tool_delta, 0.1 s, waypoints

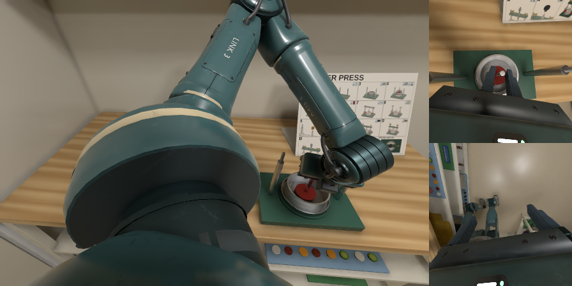R 350 220 -269, 0 100 0, 30 0 -95, 110. L 261 369 313, 18 82 54, 95 0 -32, 22. Base. Head 72 39. Camera 482, 0 64 77, 100 0 0

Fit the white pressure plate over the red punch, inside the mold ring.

R500500500 L515499480500500500524 E498500
